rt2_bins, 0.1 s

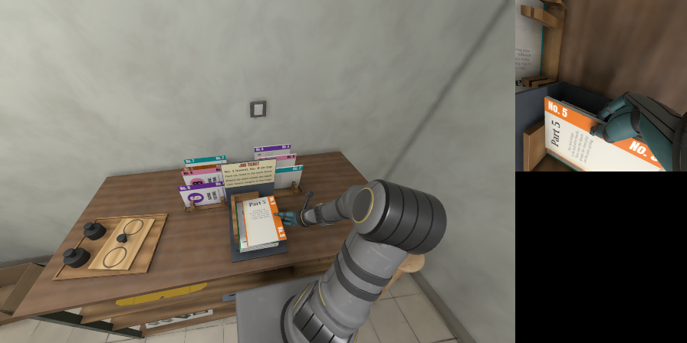R 410 -3 81, 54 82 -21, -1 -24 -97, 0, tips 13 34 104, 17 46 105, 3 46 104. Base. Camera 22 144 695, 73 -13 -67, -17 -99 0

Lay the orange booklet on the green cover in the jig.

0 128 128 127 127 128 128 255 128 128 128 128 128 128 128 128 128 128 128 128
